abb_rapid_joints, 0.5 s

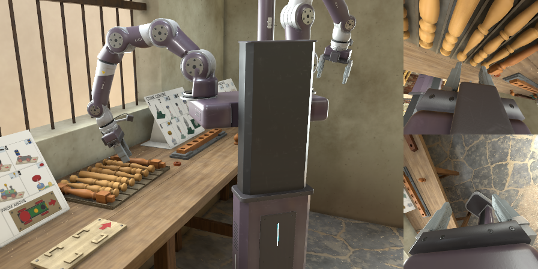R joints 75 -8 6 138 23 40 134, 175 -403 1213, 27 -1 -96, -71 -68 -19, 94. L joints 61 47 38 76 16 43 0, 246 443 925, -2 -43 -90, 97 -22 9, 43. Torso joints 863. Base. Camera -1155 486 1378, 94 -23 -26, -25 -97 -1
T_ROB_R: MoveAbsJ [75.5,-7.6,6.4,138.4,23.3,40.5,134.3], vmax, fine, tool0;
T_ROB_R: g_MoveTo 94.0;
T_ROB_L: MoveAbsJ [61.5,47.4,37.9,76.0,16.0,42.9,0.3], vmax, fine, tool0;
T_ROB_L: g_MoveTo 43.1;
Set_torso [863.3];
Set_base [0.0,0.0,0.0];

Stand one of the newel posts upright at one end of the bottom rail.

T_ROB_R: MoveAbsJ [75.4,-7.6,6.4,138.4,23.3,40.4,134.3], vmax, fine, tool0;
T_ROB_L: MoveAbsJ [74.2,54.6,31.2,66.0,-4.5,48.8,-11.0], vmax, fine, tool0;
